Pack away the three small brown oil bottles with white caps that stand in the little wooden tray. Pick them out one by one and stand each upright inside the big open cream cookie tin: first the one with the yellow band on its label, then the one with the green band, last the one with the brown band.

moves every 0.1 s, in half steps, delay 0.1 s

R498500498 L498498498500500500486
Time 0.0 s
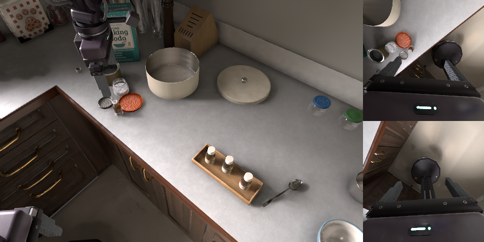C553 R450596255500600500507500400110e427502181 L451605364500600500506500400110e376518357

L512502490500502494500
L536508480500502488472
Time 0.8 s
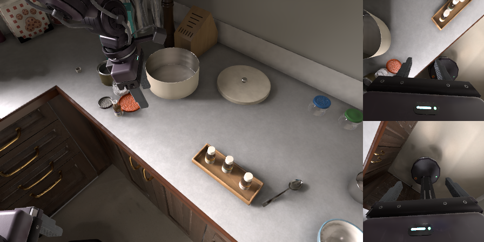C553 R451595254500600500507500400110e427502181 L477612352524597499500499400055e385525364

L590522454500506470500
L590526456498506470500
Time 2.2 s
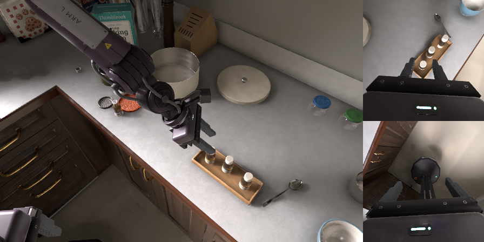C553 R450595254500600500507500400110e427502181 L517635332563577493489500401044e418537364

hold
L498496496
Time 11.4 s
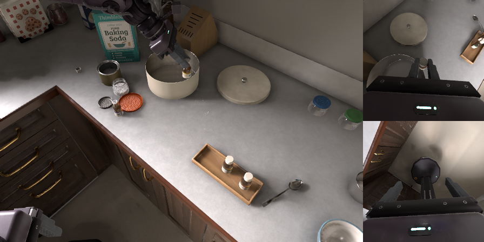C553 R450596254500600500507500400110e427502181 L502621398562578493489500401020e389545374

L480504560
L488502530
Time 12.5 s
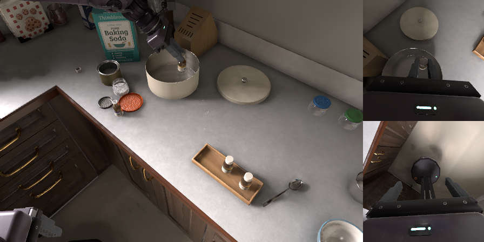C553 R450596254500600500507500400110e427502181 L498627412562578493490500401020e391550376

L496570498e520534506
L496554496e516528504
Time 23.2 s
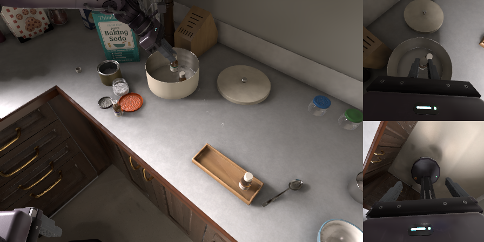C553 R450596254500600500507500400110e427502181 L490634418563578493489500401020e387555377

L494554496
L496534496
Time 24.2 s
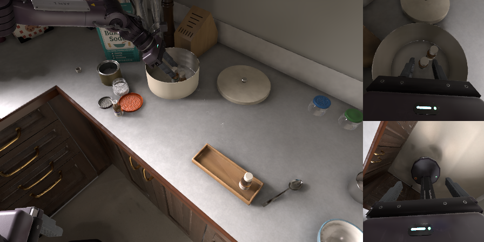C553 R451596255500600500507500400110e427502181 L491647419563578493489500401044e389566378

hold
hold
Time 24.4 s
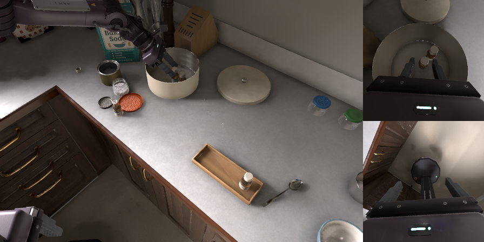C553 R450596254500600500507500400110e427502181 L491647418563578493489499401044e389566378

L494496494
hold
hold
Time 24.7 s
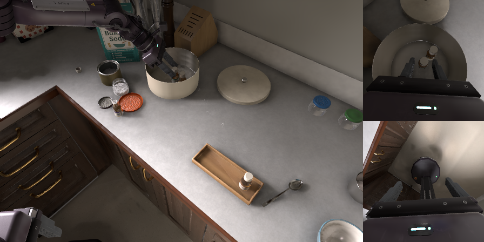C553 R450596254500600500507500400110e427502181 L491646418563578493489500401044e389566378

hold
hold
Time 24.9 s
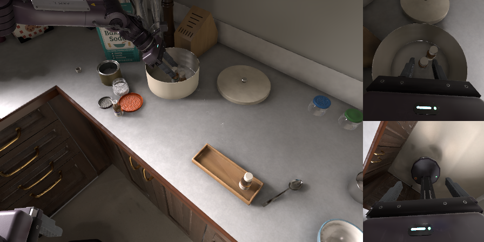C553 R451596254500600500507500400110e427502181 L491647418563578493489499401044e389566378

L496476492e496494500
L496454490e494478498
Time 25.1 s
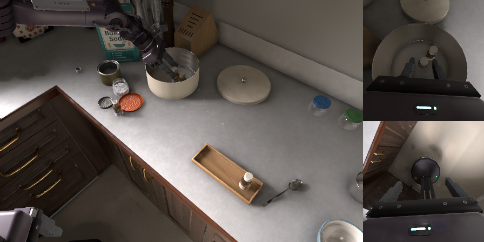C553 R450596254500600500507500400110e427502181 L490646418562578492489499401044e389566378

L502442480e490468498
L512438456e490464496
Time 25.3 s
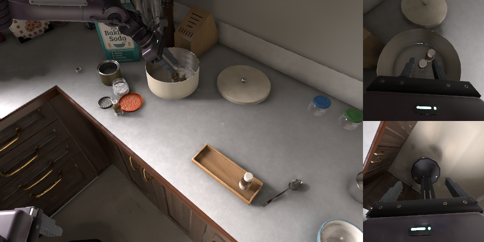C553 R451596254500600500507500400110e427502181 L491640418563578493489500401044e388563378

L526444432e492470496
L534466414
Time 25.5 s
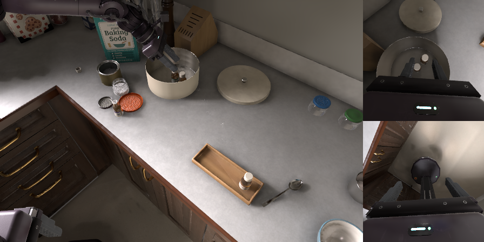C553 R450596254500600500507500400110e427502181 L493634412563578493489500401044e386559378

L538488406
L540498404
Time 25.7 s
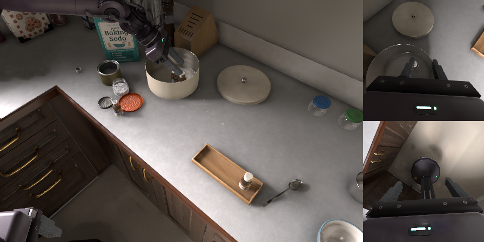C553 R450596254500600500507500400110e427502181 L498631402563578493489500401044e386557377

L540500404
L540500406e522618504
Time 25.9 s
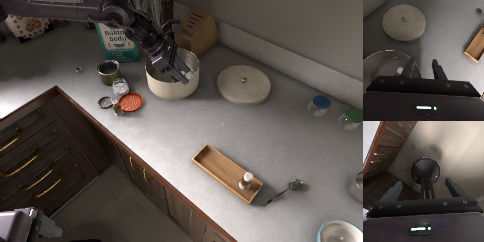C553 R451596254500600500507500400110e427502181 L503632392563578493489500401044e387560378

L538500406e532636494
L540496400
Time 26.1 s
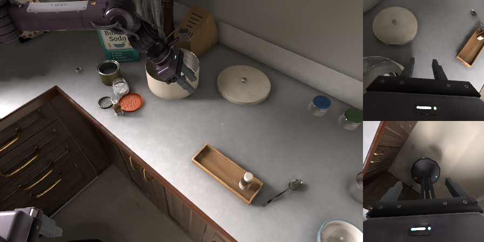C553 R450596254500600500507500400110e427502181 L508632382563578493489500401044e389571378

L540498400
L542498400
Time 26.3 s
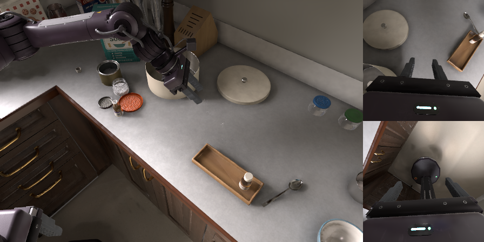C553 R450596255500600500507500400110e427502181 L512632371563578493489500401044e393583377

L542498402
L542498404
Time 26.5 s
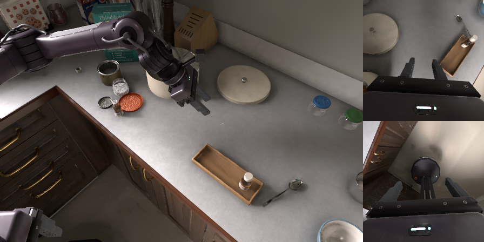C553 R451596254500600500507500400110e427502181 L517632361563578493489500401044e400590374

L540500406
L540500406
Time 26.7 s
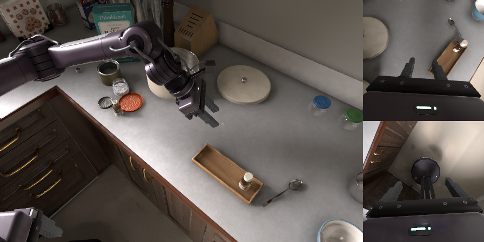C553 R451596254500600500507500400110e427502181 L522632350563578493489500401044e407595371

L540498404
L540498404
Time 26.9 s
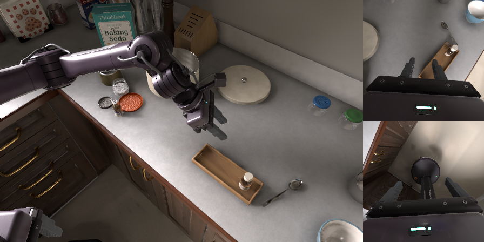C553 R450596254500600500507500400110e427502181 L527632340563578493489500401044e414599367

L540500404
L540502406
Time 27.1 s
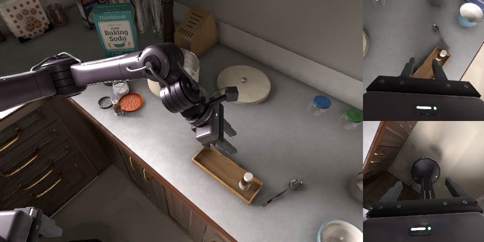C553 R451596254500600500507500400110e427502181 L531633332563578493489500401044e421602362

L536508414
L526520434
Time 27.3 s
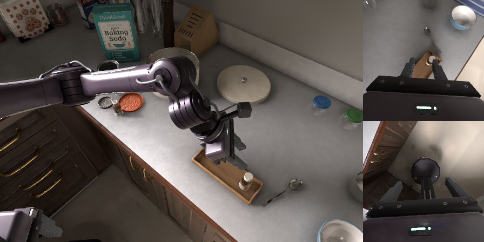C553 R451596254500600500507500400110e427502181 L537633319563578493489500401044e428604356

L516522460
L504512482
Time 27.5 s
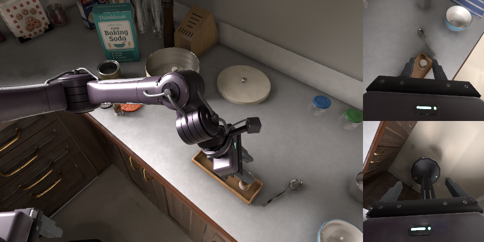C553 R451596254500600500507500400110e427502181 L539635314563578493489500401044e433605352

hold
hold
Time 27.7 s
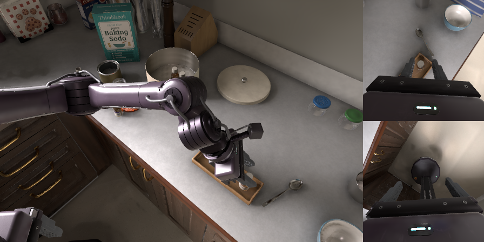C553 R451596254500600500507500400110e427502181 L540637312563578493489500401044e433606351

L498498498
hold
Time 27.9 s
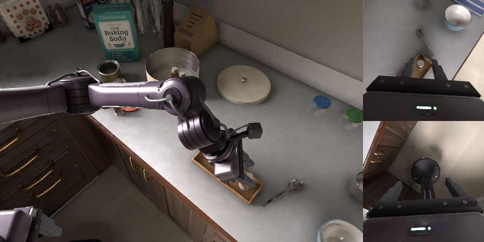C553 R450596255500600500507500400110e427502181 L540637312563578493489499401044e433606351

hold
L500498498
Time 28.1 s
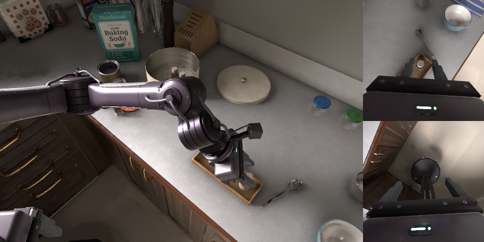C553 R450596254500600500507500400110e427502181 L540637312563578493489499401044e433606351

hold
hold
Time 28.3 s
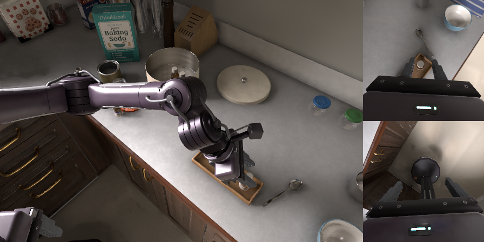C553 R451596254500600500507500400110e427502181 L540637312563578493489499401044e433606351

L498518506
L498536512
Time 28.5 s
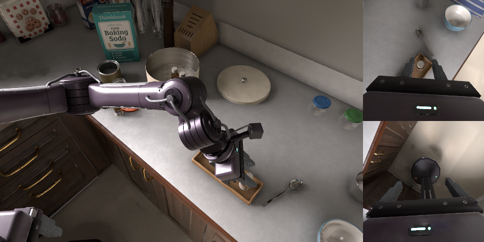C553 R450596254500600500507500400110e427502181 L540638312563577493489499401044e433606351

L498536508
L498526502502500500460
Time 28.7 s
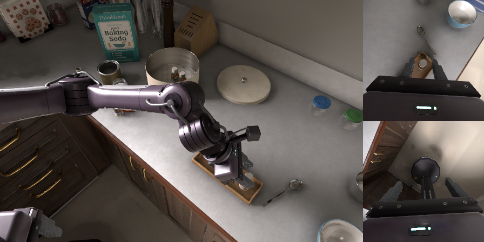C553 R450596254500600500507500400110e427502181 L540642314563578493489499401044e432607351

L496514498502500500460
L496506496500502500460
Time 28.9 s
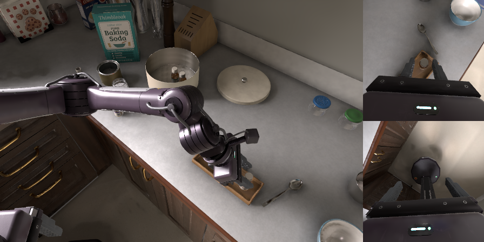C553 R450596255500600500507500400110e427502181 L540645314563578493489500401044e431608351

hold
L498498498
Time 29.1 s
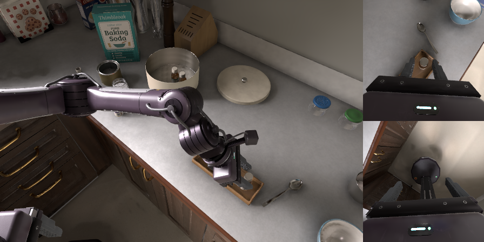C553 R450596254500600500507500400110e427502181 L540646314562578493489500401037e430608352

L498498498500498500470
hold
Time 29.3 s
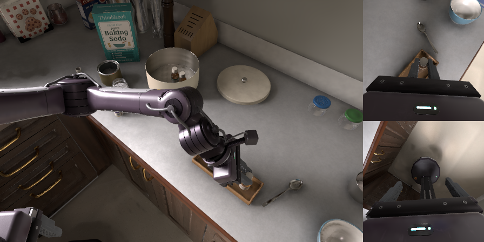C553 R450596254500600500507500400110e427502181 L540646314562578493489500401021e430608352

hold
hold
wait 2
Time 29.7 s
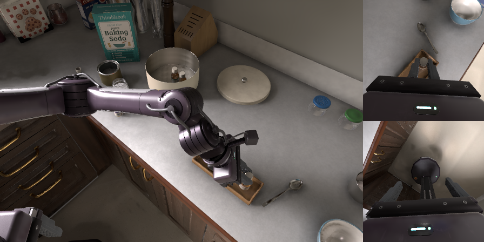C553 R450596254500600500507500400110e427502181 L540646314562578493490500401020e430609351

L498468498
L498438498
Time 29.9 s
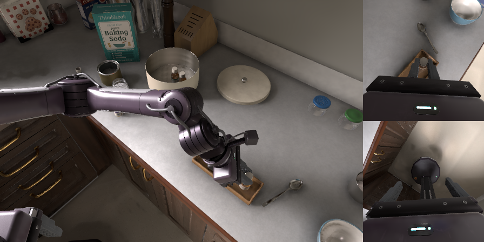C553 R450596254500600500507500400110e427502181 L540645314562578493489500401020e430609351

L494414504
L488404514e522462506
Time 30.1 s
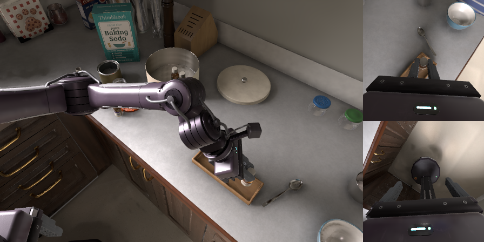C553 R451596254500600500507500400110e427502181 L540637314563578493489500401020e432607351

L476412538e504450528
L464432560e478442552
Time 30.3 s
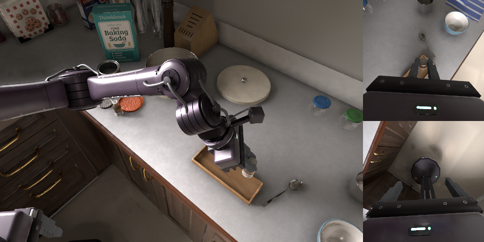C553 R451596254500600500507500400110e427502181 L539627316563577493489500401020e434603352

L454460578e452440568
L448482586e434452566
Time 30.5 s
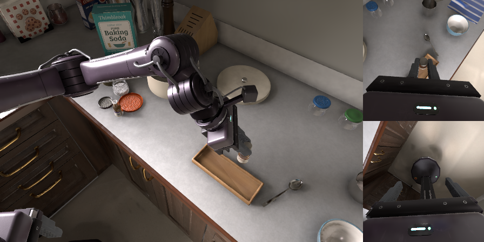C553 R451596254500600500507500400110e427502181 L536622322563578493490500401020e432596358

L446494588
L446498588
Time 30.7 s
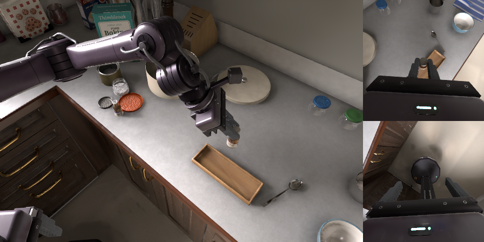C553 R450596255500600500507500400110e427502181 L529619334563578493490500401020e424591366

L446500588
L448500588
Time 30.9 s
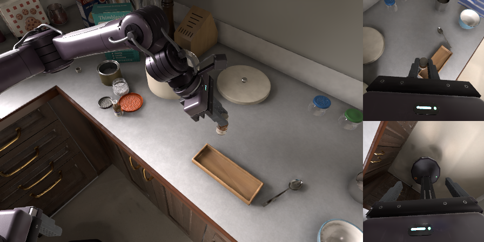C553 R450596255500600500507500400110e427502181 L523620344563578493489500401020e415588371

L448500588
L446500588
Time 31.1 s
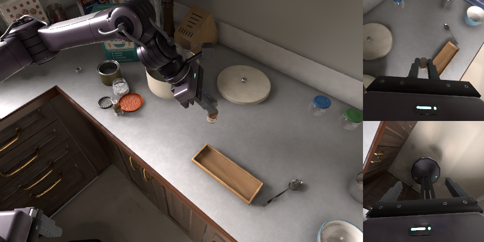C553 R450596254500600500507500400110e427502181 L517620354562578493489500401020e406584375

L446498588
L446498588
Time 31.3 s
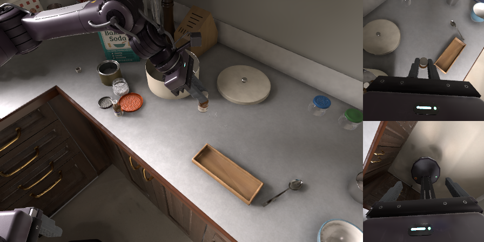C553 R450596254500600500507500400110e427502181 L511620364562578493489500401020e397578377

L446500588
L446500588
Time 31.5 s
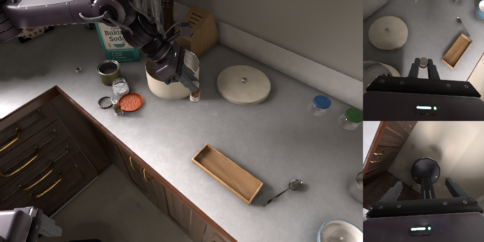C553 R450596254500600500507500400110e427502181 L505620374562578493489500401020e389570378

L446498588e460444492
L446498588e468462492
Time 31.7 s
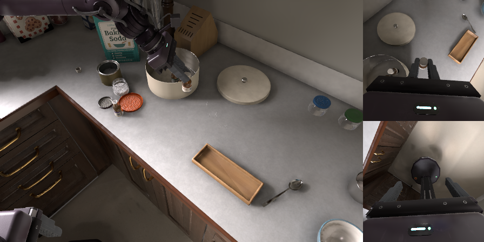C553 R450596254500600500507500400110e427502181 L501620382562578493489500401020e383561378

L446498590
L446500588
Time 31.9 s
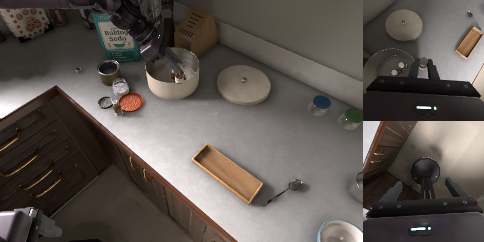C553 R450596254500600500507500400110e427502181 L494620394562578493489500401020e379556377

L446500588
L448500584
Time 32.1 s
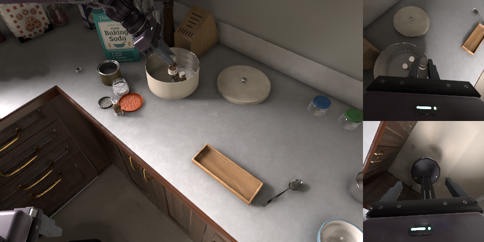C553 R450596254500600500507500400110e427502181 L489621402562578493489500401020e377553376

L456504570
L466506552
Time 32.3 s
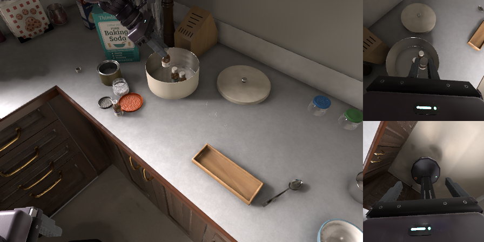C553 R450596254500600500507500400110e427502181 L483621414562578493489500401020e376552375

L480502526
hold
